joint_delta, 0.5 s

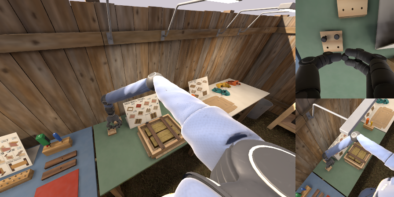R joints 84 16 -114 75 -64 0 -109, 850 -51 91, 1 0 -100, -18 -98 0, 6, tips 0 -18 158, 15 10 159, -15 11 160. Torso joints 904. Base. Camera 137 -46 934, 71 -38 -60, -47 -88 0

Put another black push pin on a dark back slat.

R531640469602521496431494t500502499i500497498m500496498 T496 B500500500
